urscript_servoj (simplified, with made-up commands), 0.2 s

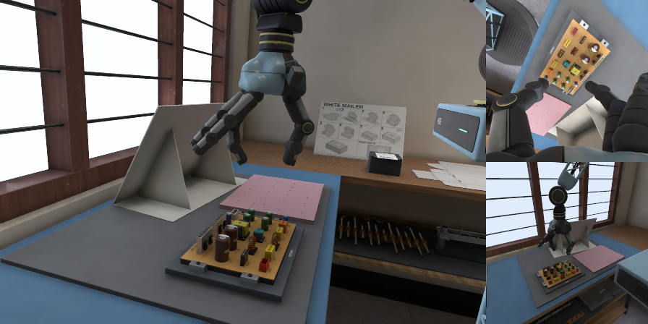R joints 5 29 42 126 -35 35 29, 504 262 210, 2 1 -100, 83 55 2, 69, tips 0 -47 176, 30 125 157, 0 45 179, -30 124 157. Torso joints 597. Base. Camera 346 827 330, 33 -92 -23, -94 -35 6
servoj([0.0799, 0.5114, 0.7291, 2.1966, -0.6069, 0.6172, 0.5034])
rq_move(140)
set_thumb([0.000, -0.047, 0.176])
set_index([0.030, 0.125, 0.157])
set_middle([0.000, 0.045, 0.179])
set_ring([-0.030, 0.124, 0.157])
set_torso([0.597])
set_base([0.000, 0.000, 0.0000])

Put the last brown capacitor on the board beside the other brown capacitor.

servoj([0.1073, 0.4998, 0.7493, 2.2021, -0.5866, 0.6363, 0.4793])
rq_move(107)
set_thumb([0.000, -0.058, 0.176])
set_index([0.030, 0.124, 0.157])
set_middle([0.000, 0.055, 0.179])
set_ring([-0.030, 0.125, 0.157])
set_base([0.000, 0.000, 0.0002])
